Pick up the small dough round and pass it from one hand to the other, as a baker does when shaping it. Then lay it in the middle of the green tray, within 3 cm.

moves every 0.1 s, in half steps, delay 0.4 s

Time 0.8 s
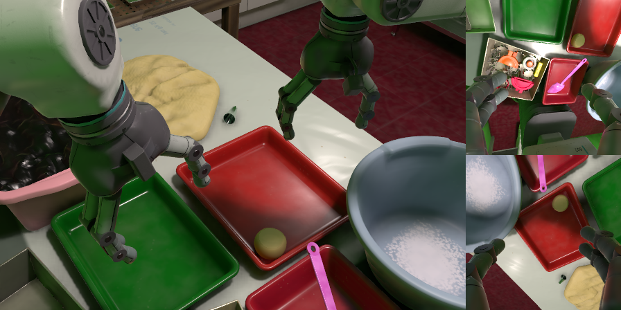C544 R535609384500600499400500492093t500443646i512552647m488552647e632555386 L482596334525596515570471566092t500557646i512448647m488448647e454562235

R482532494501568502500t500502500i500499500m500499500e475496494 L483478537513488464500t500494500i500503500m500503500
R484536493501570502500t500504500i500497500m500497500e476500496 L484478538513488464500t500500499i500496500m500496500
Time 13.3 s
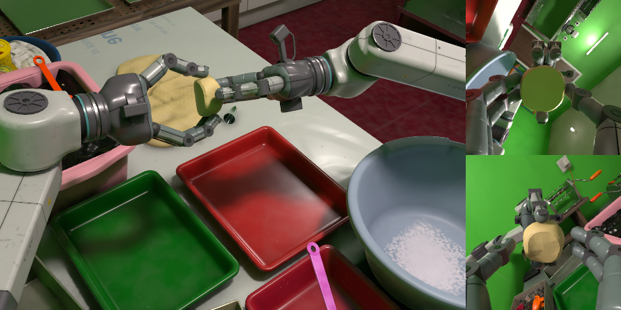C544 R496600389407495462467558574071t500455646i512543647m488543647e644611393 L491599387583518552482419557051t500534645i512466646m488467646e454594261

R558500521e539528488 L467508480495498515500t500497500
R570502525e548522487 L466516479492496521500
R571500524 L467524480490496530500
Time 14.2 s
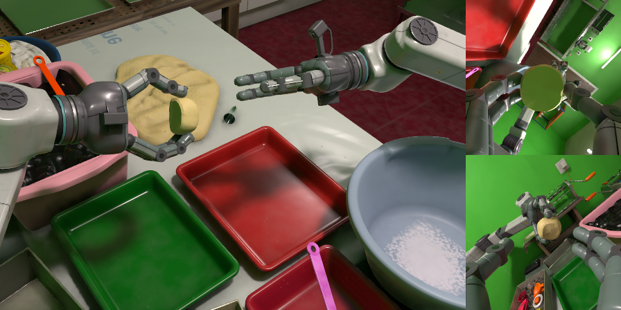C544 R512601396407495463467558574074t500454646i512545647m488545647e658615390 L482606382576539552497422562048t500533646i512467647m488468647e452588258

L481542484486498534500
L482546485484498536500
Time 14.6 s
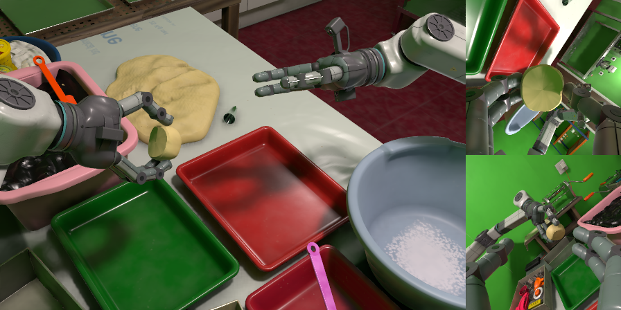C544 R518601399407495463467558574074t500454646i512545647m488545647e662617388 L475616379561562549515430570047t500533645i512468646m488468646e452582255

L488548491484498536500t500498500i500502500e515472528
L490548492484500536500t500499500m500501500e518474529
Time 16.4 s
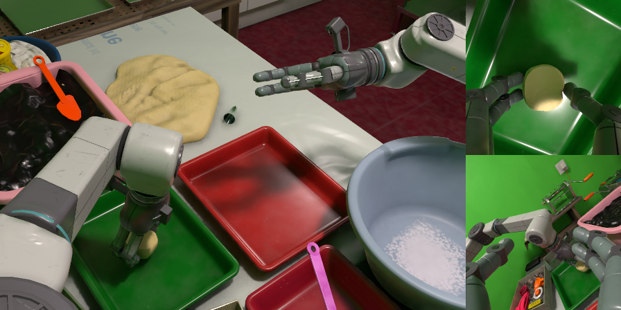C544 R518601399407495462467558574074t500454646i512545647m488545647e662617388 L464668373481598511549500587048t500533646i512468647m488468646e464576279

hold
hold
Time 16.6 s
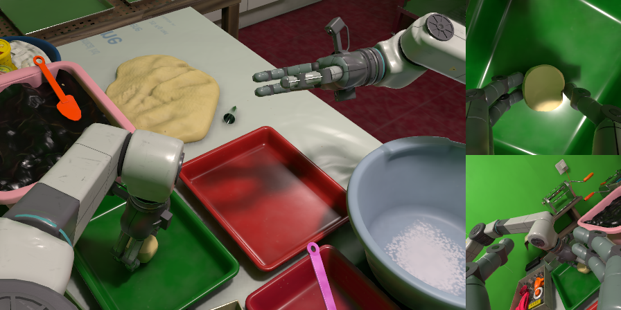C544 R518601399407495462467558574074t500454646i512545647m488545647e662617388 L464669373480597511549500587048t500533646i512468647m488468646e464576279

R498498497
hold
L498496497
hold
L501496497
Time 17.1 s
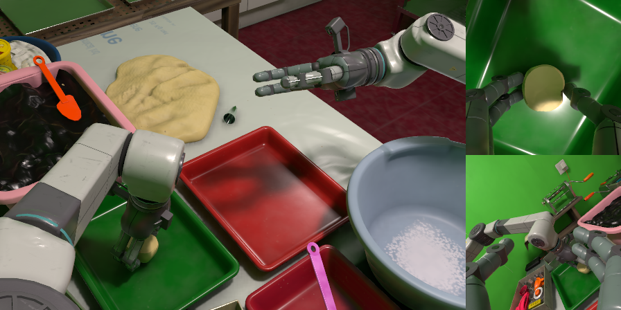C544 R518601399407495462467558574074t500454646i512545647m488545647e662617388 L464669373480597511549500587048t500533646i512468647m488468646e464576279

hold
L501500497
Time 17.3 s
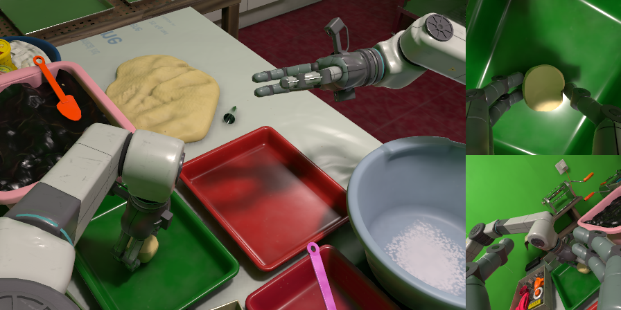C544 R518601399407495462467558574074t500454646i512545647m488545647e662618388 L464669373480597511549500587048t500533646i512468647m488468646e464576279

L501506497
L501510497
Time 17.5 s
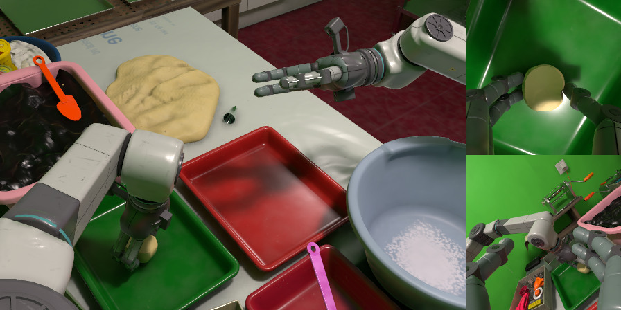C544 R518601399407495462467558574074t500454646i512545647m488545647e662618388 L464669373480597511549500587048t500533646i512468647m488468646e464576279

L501510497
L501508497
L501510497
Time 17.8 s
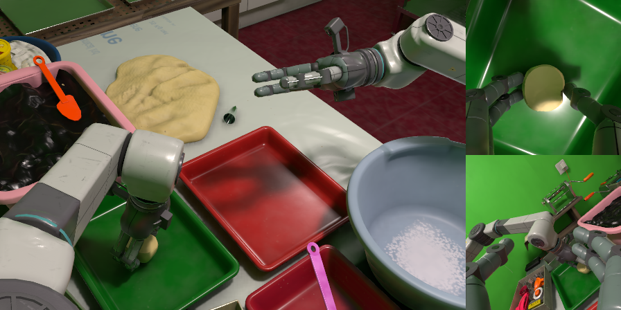C544 R518601399407495462467558574074t500454646i512545647m488545647e662618388 L464669373480597511549500587048t500533646i512468647m488468646e464576279

L501496497
hold
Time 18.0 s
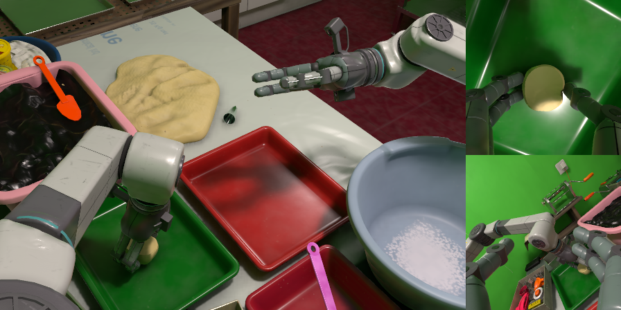C544 R518601399407495462467558574074t500454646i512545647m488545647e662618388 L464671373480597511549500587048t500533646i512468647m488468646e464577280

L499492498
hold
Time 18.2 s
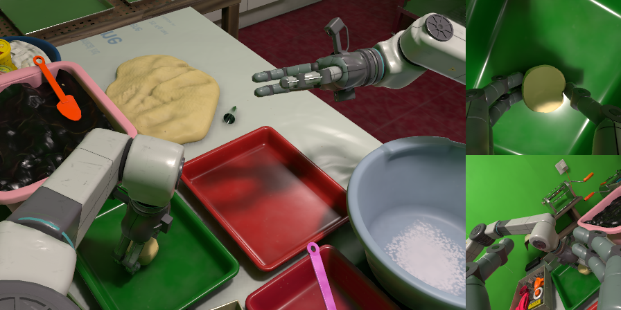C544 R518601399407495462467558574074t500454646i512545647m488545647e662618388 L464672373480597511549500587048t500533646i512468647m488468646e464578280

hold
hold
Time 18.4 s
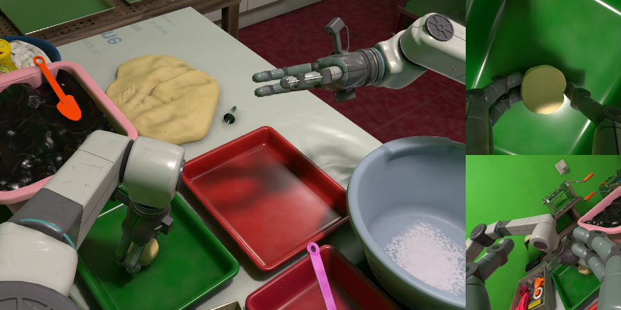C544 R518601399407495462467558574074t500454646i512545647m488545647e662618388 L464672373480597511549500587048t500533646i512468647m488468646e464578280

Lt500499500i500501500m500500501
Lt500504500i500496500m500496501
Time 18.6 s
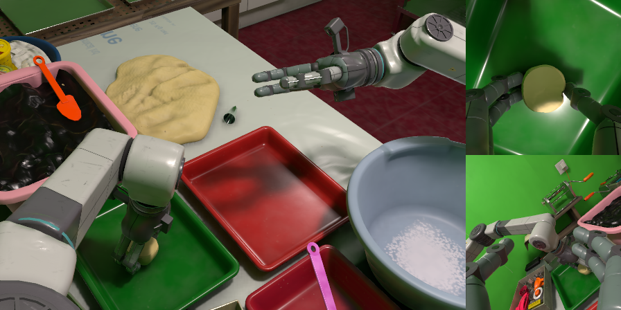C544 R518601399407495462467558574074t500454646i512545647m488545647e662618388 L464671373480597511549500587048t500533646i512468647m488468646e464577280

Lt500510500i500490500m500490500
Lt500513500i500487500m500487500
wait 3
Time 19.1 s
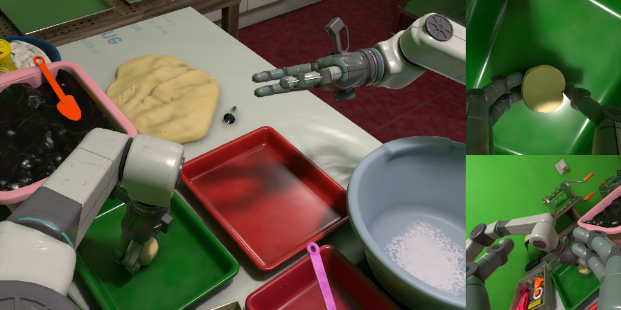C544 R518601399407495462467558574074t500454646i512545647m488545647e662618388 L464671373480597511549500587052t500535646i512466647m488466647e464577280

hold
L501492497
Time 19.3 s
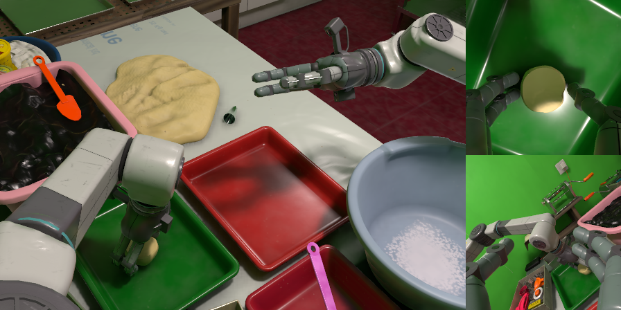C544 R518601399407495462467558574074t500454646i512545647m488545647e662618388 L464671373480597511549500587065t500542646i512460647m488460647e464577280

L501476497
L501456497
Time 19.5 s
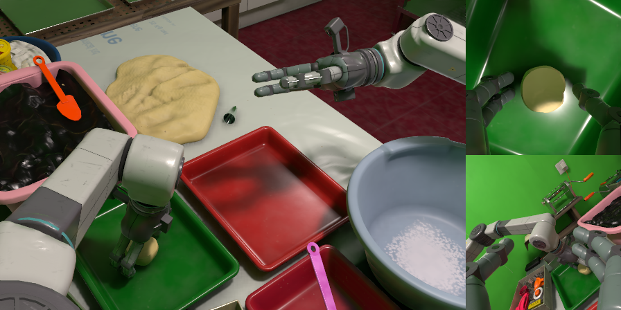C544 R518601399407495462467558574074t500454646i512545647m488545647e662618388 L464671373480597511549500587075t500547646i512455647m488455647e464577280

L504438495
L507426493
L511420491
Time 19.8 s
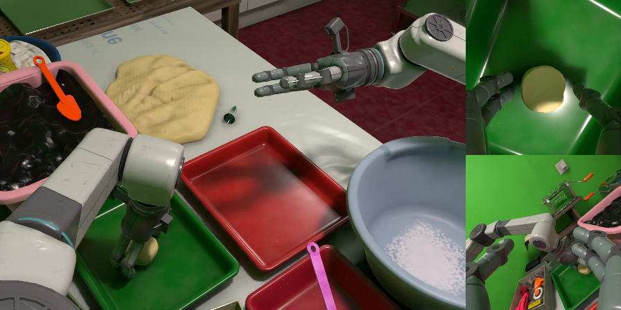C544 R518601399407495462467558574074t500454646i512545647m488545647e662618388 L464671373480597511549500587075t500547646i512454647m488455647e464577280

L511418491
L514426492
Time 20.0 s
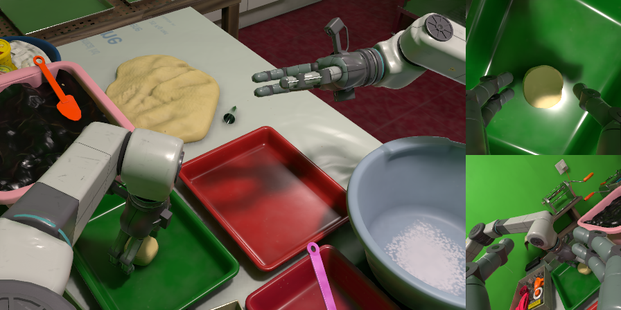C544 R518601399407495462467558574074t500454646i512545647m488545647e662618388 L464667373480597511549500587075t500547646i512454647m488455647e464575279

L514436492
L511450491e506478499
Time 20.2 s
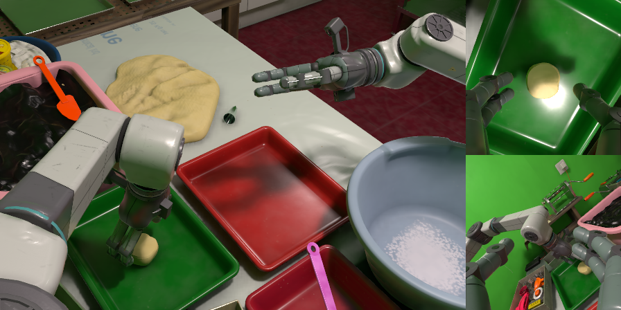C544 R518601399407495462467558574074t500454646i512545647m488545647e662618388 L465660372480597511549500587075t500547646i512454647m488455647e463572277

L507460493
L506478494
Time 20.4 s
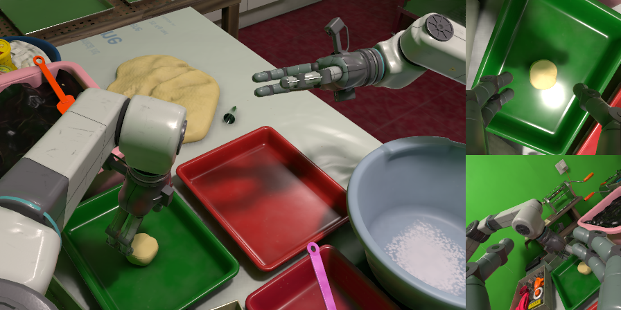C544 R518601399407495462467558574074t500454646i512545647m488545647e662618388 L466651372480597511549500587075t500547646i512454647m488455647e463568275

hold
hold
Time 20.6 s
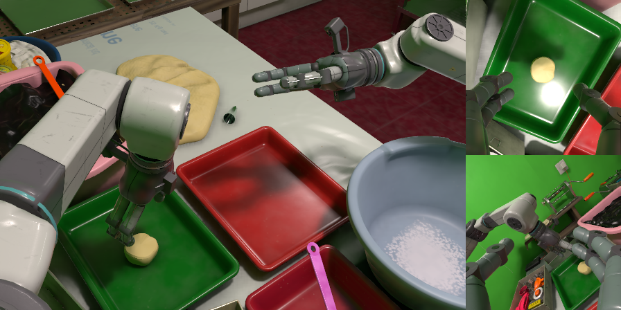C544 R518601399407495462467558574074t500454646i512545647m488545647e662618388 L468643371480597511549500587075t500547646i512454647m488455647e464564273

hold
hold
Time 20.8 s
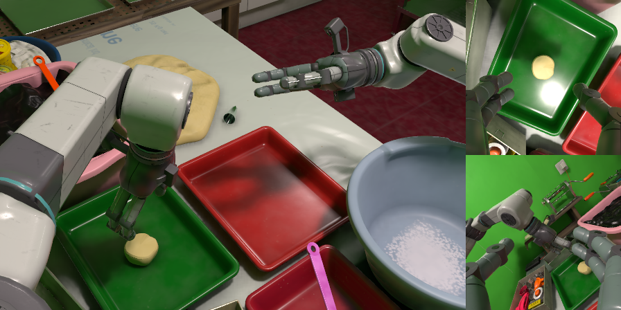C544 R518601399407495462467558574074t500454646i512545647m488545647e662618388 L468641370480597511549500587075t500547646i512454647m488455647e464563273

hold
hold
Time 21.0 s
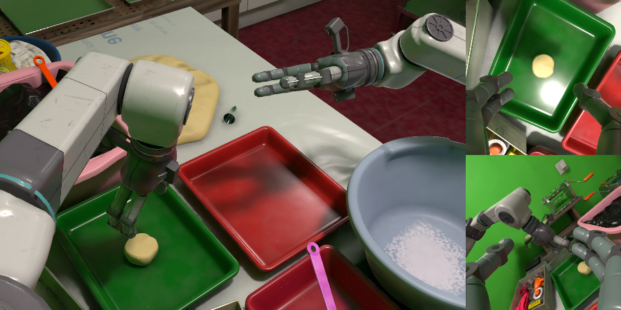C544 R518601399407495462467558574074t500454646i512545647m488545647e662618388 L468640370480597511549500587075t500547646i512454647m488455647e464563273

hold
hold
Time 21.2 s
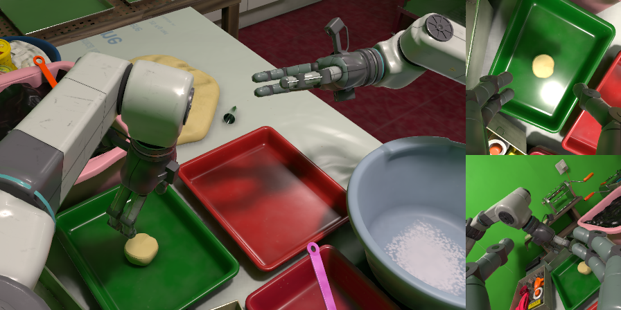C544 R518601399407495462467558574074t500454646i512545647m488545647e662618388 L468640370480597511549500587075t500547646i512454647m488455647e464563273

hold
hold
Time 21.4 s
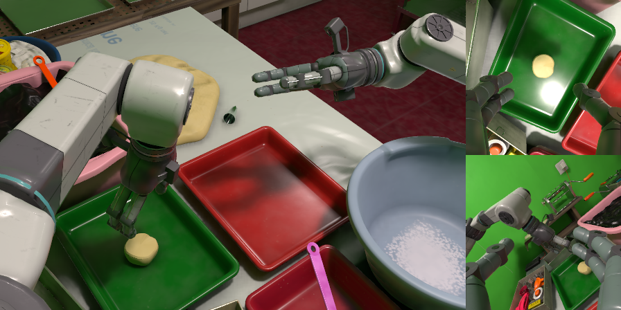C544 R518601399407495462467558574074t500454646i512545647m488545647e662618388 L468640370480597511549500587075t500547646i512454647m488455647e464563273

hold
hold
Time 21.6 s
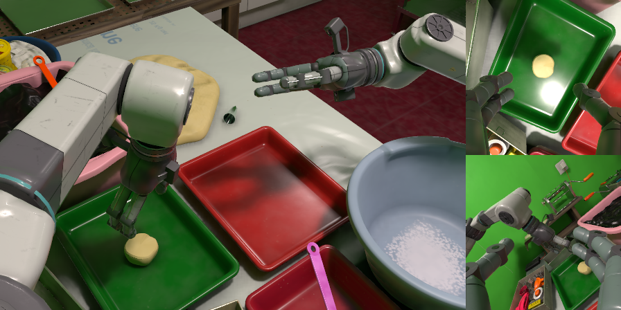C544 R518601399407495462467558574074t500454646i512545647m488545647e662618388 L468640370480597511549500587075t500547646i512454647m488455647e464563273

done
